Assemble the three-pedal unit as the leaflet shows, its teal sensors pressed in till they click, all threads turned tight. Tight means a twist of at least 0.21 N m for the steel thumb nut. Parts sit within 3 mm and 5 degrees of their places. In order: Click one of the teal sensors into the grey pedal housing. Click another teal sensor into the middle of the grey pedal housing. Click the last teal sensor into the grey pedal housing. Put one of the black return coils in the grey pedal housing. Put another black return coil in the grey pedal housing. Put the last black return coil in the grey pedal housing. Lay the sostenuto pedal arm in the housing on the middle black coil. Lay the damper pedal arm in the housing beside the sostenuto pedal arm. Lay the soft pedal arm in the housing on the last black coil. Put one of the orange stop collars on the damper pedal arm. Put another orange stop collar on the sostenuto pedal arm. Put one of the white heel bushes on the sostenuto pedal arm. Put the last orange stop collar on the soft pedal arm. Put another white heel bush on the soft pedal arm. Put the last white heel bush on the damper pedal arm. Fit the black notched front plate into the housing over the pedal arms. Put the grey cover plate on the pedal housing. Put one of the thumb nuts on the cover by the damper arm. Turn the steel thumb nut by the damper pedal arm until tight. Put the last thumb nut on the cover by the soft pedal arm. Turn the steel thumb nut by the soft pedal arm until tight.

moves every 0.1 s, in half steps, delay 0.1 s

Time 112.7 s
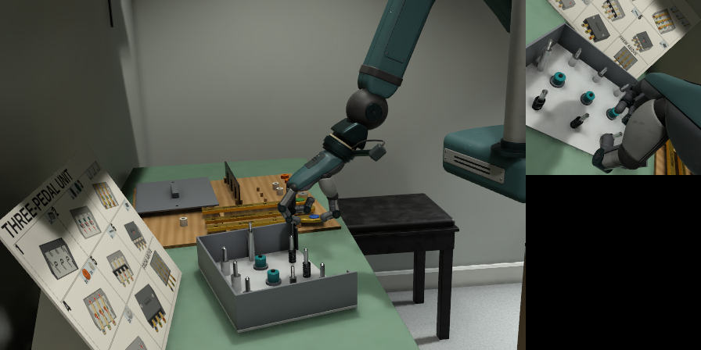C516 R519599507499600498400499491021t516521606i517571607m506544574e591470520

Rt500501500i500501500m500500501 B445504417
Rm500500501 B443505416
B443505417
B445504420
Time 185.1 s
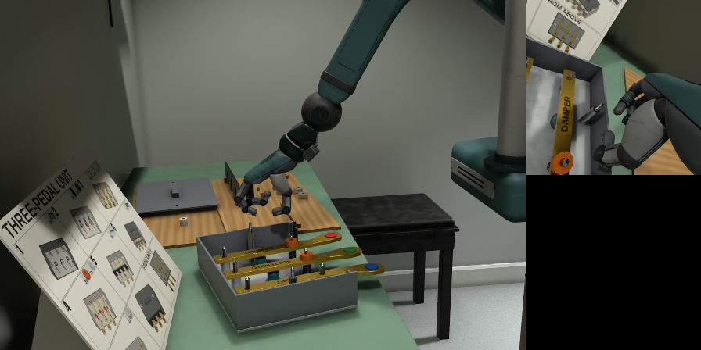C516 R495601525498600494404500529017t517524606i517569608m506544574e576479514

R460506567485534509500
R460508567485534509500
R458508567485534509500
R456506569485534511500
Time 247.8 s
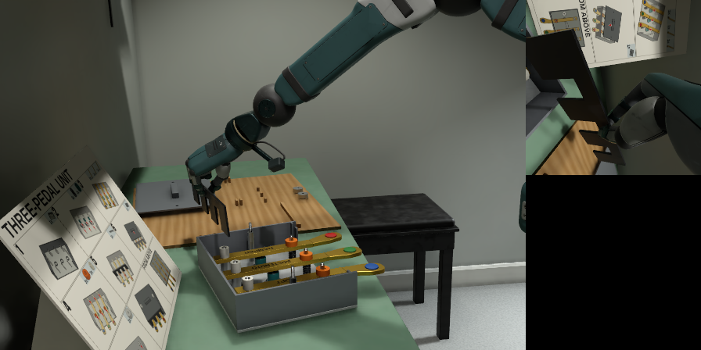C516 R469586524484580558404500474000t516538624i517552626m507545563e574496475

hold
hold
hold
hold
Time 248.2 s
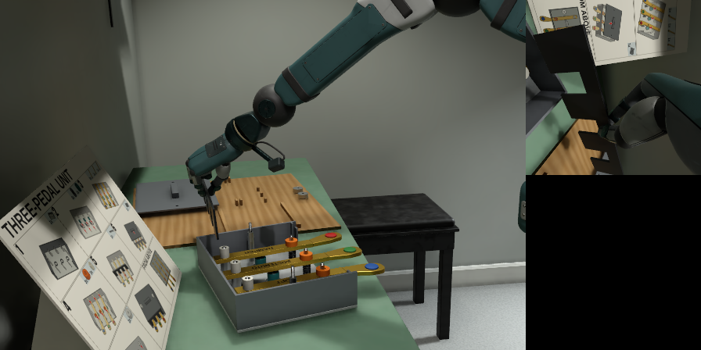C516 R469586525484580558404500474000t517538624i517552626m507545563e574496475

R520484493
R541470483500502502500
R570476471498504504500
R592498464498504506500
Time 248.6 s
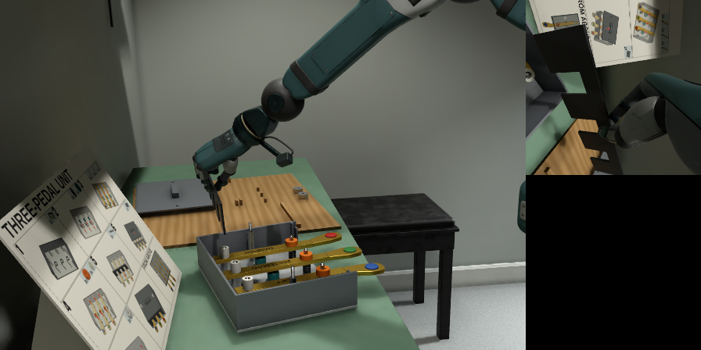C516 R476582521483580558403498475000t517538624i517552626m507545563e578487473

R602510461498504506500
R604512461498504504500
R606514461496504504500
R606514461496504504500
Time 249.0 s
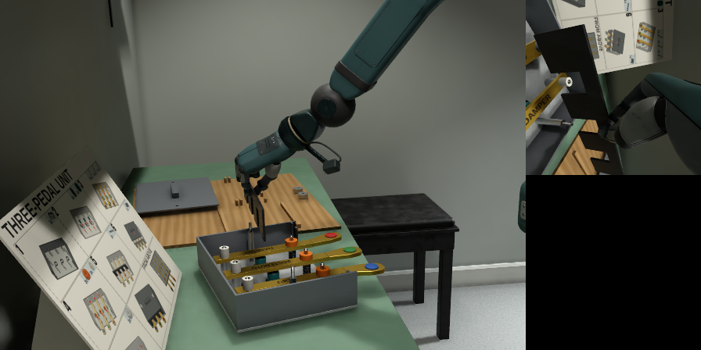C516 R494584514481580558403494477000t517538624i517552626m507545563e586478470

R606514461498504506500
R604514463498504506500t500509497i501489496
R600516463498504504500
R590520466498504504500
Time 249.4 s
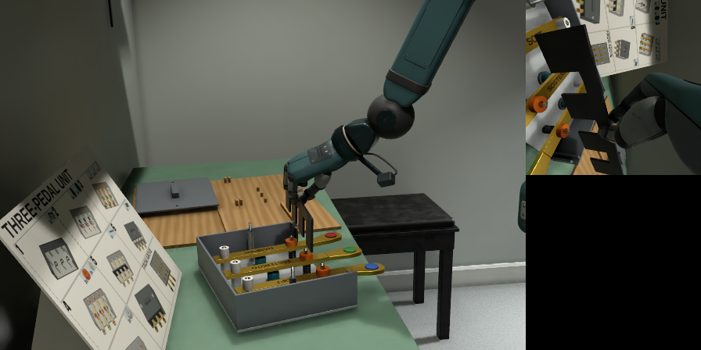C516 R516587506479579557403489480000t516538624i516552626m507545563e594470467

R567530476
R541538487498502500500
R518528495
hold
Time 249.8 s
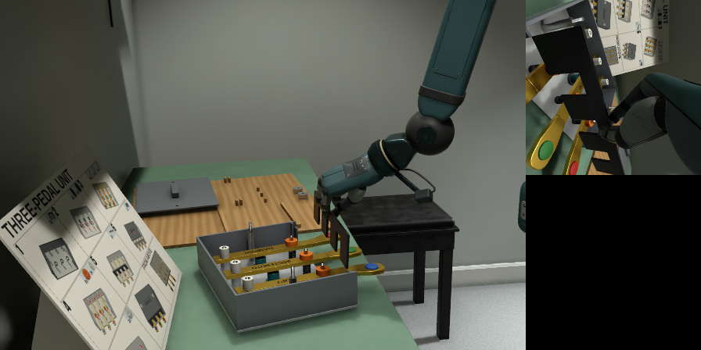C516 R528594501479580557402487482000t516538624i516552626m507545563e595470467

R502500500
hold
R500496502
R500478500
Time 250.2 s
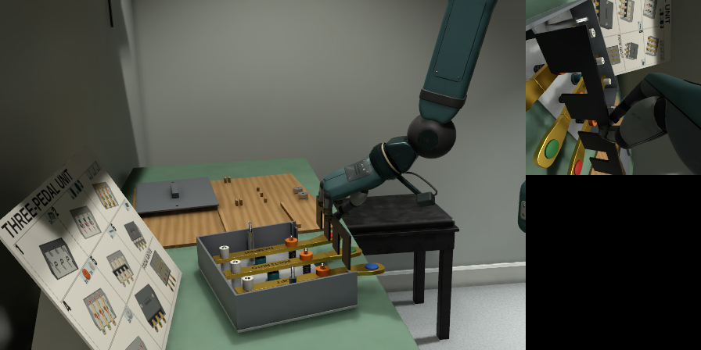C516 R528594501479580557402488482000t516538624i516552626m507545563e595470467

R500458500
R500452500
R500456500
R500472500
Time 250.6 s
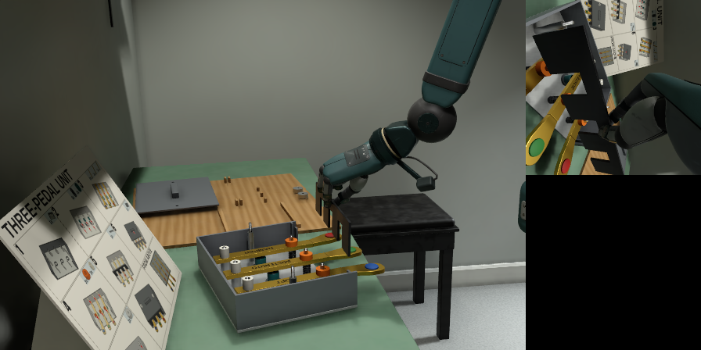C516 R528586501479580557402487482000t516538624i516552626m507545563e600466465

hold
hold
hold
B504500504
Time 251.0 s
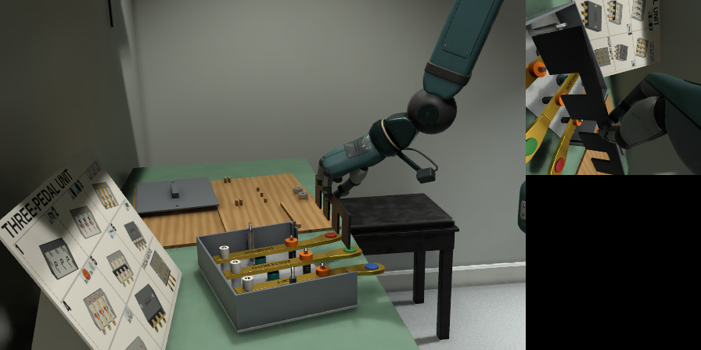C516 R528584501479580557402488482000t516538624i516552626m507545563e603464464

B515500514
B526501526
B529501529
B519500519
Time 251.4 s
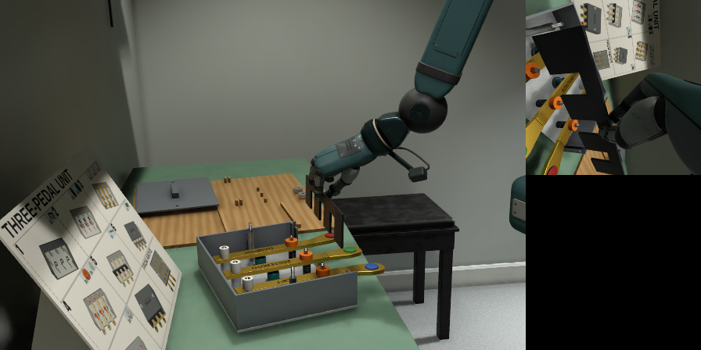C516 R523584502476580555404487477000t516538624i516552626m507545563e600464467

hold
hold
hold
hold
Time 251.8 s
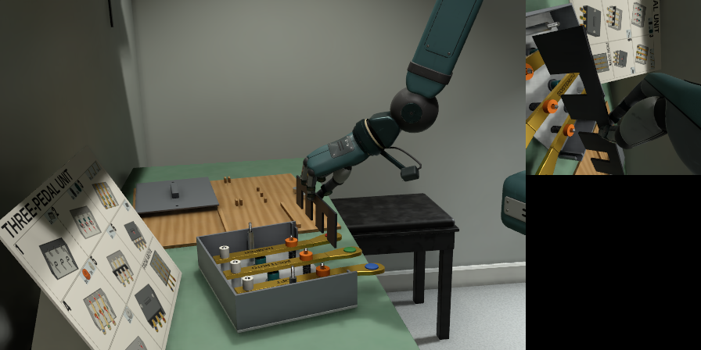C516 R520583502475580555404488475000t516538624i516552626m507545563e598464470

hold
hold
R516508497502498498500
R532518496504498496500
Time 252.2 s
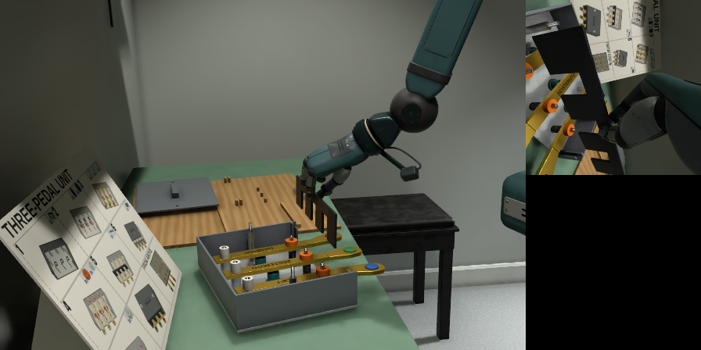C516 R521584503475580555404488475000t516538624i516552626m507545563e598464470

R542528493506496494500
R542534493506496494500
R528536496504498496500
R514534499
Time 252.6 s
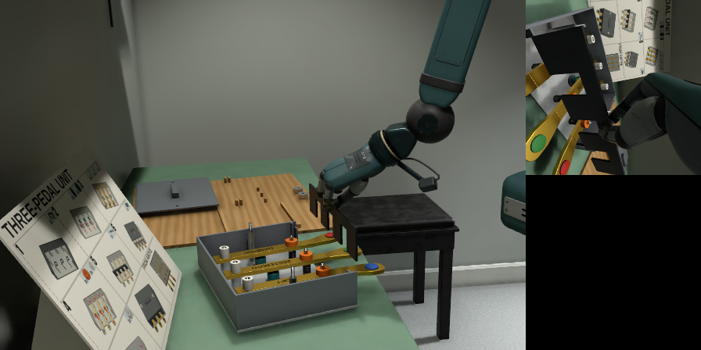C516 R529590501477579557404492472000t516538624i516552626m507545563e597465471

R506522500500500498500
hold
hold
hold
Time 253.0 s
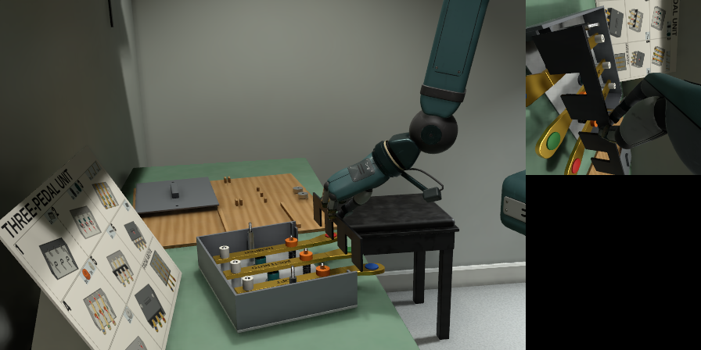C516 R530593501478579557404493472000t516538624i516552626m507545563e593467473

R492502499498500500500
R484502497496500498500
R478502495
R478500493498498500500
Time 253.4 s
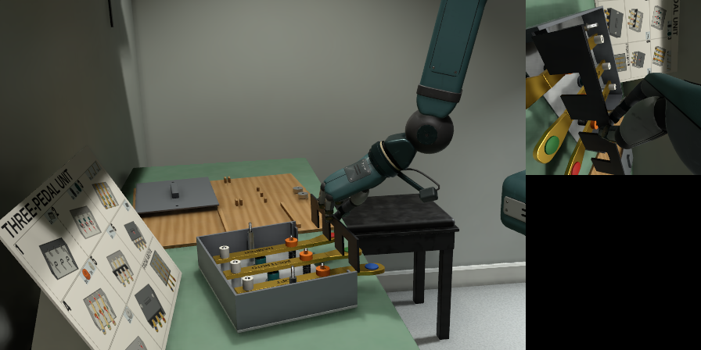C516 R527594501478580556404494472000t516538624i516552626m507545563e592468472

R487500491
R495498490500498500500
R495498492500498500500
R489498493500498500500
